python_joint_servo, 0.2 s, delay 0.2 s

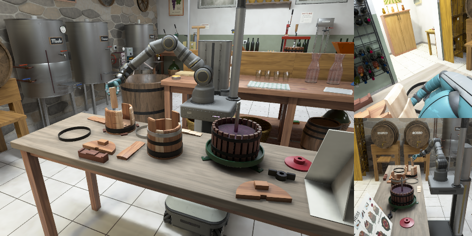R joints 80 41 3 85 71 62 -48, 346 -431 196, 62 55 -56, 64 -77 -5, 18, tips 13 17 104, 12 59 105, 6 37 53. Torso joints 539. Base. Camera 1311 377 514, -86 -37 -36, -40 92 0
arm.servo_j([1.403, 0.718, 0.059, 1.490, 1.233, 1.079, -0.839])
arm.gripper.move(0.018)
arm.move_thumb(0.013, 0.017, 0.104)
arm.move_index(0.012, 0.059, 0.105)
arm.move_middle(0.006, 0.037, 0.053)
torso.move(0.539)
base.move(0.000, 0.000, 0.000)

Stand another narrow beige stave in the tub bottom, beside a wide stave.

arm.servo_j([1.587, 0.970, 0.094, 1.405, 1.364, 1.255, -0.988])
arm.gripper.move(0.003)
arm.move_thumb(0.014, 0.034, 0.100)
arm.move_index(0.015, 0.042, 0.100)
